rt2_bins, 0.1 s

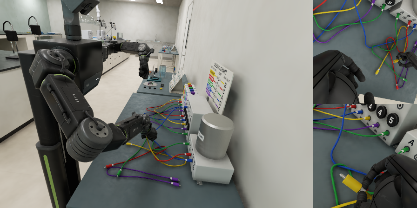R 406 -18 92, -30 29 -91, 84 52 -11, 0, tips 15 30 91, 17 44 93, 6 38 52, -9 36 47, -18 35 43. L 327 246 366, -26 -91 -32, -43 -18 88, 11, tips 14 -23 91, 14 -56 92, 6 -37 62, -9 -33 55, -18 -33 50. Base. Camera 457 -748 628, -2 91 -41, 99 6 9

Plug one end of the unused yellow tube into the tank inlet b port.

0 133 129 128 127 129 114 255 128 128 127 128 128 128 128 128 128 128 128 128 128 128 128 128 128 128 128 128 128 218 128 128 128 128 128 128 128 128 128 128 128 128 128 128 128 128 128 128
